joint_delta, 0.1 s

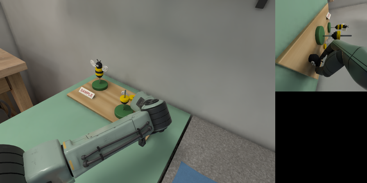R joints 19 42 54 50 -67 -127, 853 -110 31, 72 -10 -69, 13 99 0, 21, tips 19 27 148, 20 82 150, 8 53 87, -13 48 77. Torso joints 644. Base. Camera 403 -323 495, 68 43 -60, 60 -79 11

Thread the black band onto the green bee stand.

R499494541487482533485t500503499i500497499m500500501r500500500 B500500500
